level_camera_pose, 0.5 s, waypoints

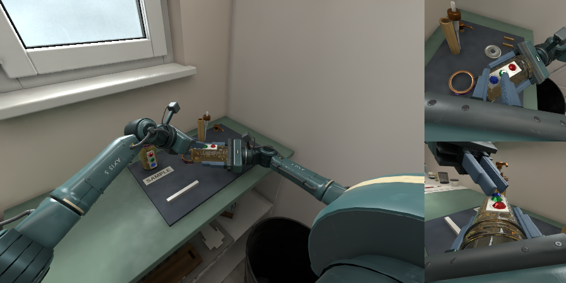R -20 412 492, -100 2 8, 7 -29 95, 65. L -49 362 491, 59 58 57, 69 1 -72, 21. Base. Head -31 36. Camera 502, 0 59 81, 100 0 0
R495603373400502508507471595065 L488590373559558557569501428021 B500500500 E500500

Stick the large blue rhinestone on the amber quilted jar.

R495603373400502508507471596058 L487588373559558556569501427026
